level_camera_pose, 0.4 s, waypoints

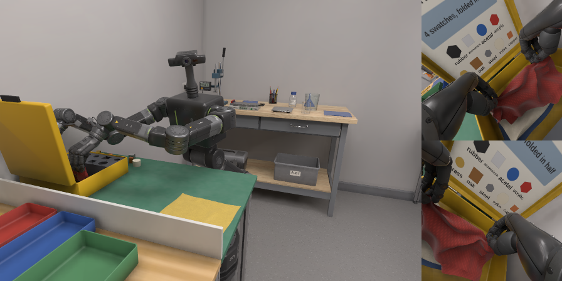R -685 430 1052, -4 99 -11, -32 -12 -94, 0, tips 16 47 121, 22 55 124, 4 55 124, -13 52 122, -27 54 110. L -530 425 998, -18 98 -2, 58 12 81, 0, tips 15 -41 123, 21 -54 126, 4 -52 124, -12 -47 122, -28 -49 109. Base. Camera 1307, 1 29 96, 100 -2 0
R329608513496599489468488406000t500500500i500500500m500500500r500500500l500500500 L367606499482598498558512581000t500500500i500500500m500500500r500500500l500500500 B500500500

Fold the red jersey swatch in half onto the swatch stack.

R329602514496599489468489406000t501508497i499492497m500497499 L368601501483599499559511580000t502483493i499513495m500503499
